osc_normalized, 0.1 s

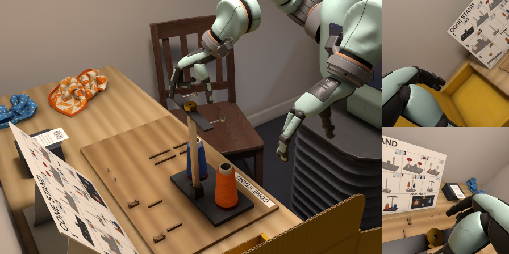R 553 -40 318, 15 14 -98, 65 -76 -1, 54, tips 12 -6 104, 13 84 105, 5 36 63. L 500 271 359, 0 0 -100, -100 0 0, 81, tips 13 10 103, 18 -89 104, 3 -90 105. Base. Camera 892 671 747, -36 -76 -54, -88 46 -6

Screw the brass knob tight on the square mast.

[-0.002, -0.005, -0.004, 0.049, -0.031, 0.186, 0.14, 0.000, 0.013, 0.000, 0.000, -0.013, -0.001, 0.000, 0.000, 0.000, 0.000, 0.000, 0.000, 0.000, 0.000, 0.000, -1.00, 0.000, 0.000, 0.000, 0.000, 0.000, 0.000, 0.000, 0.000, 0.000, 0.000, 0.000, 0.000]
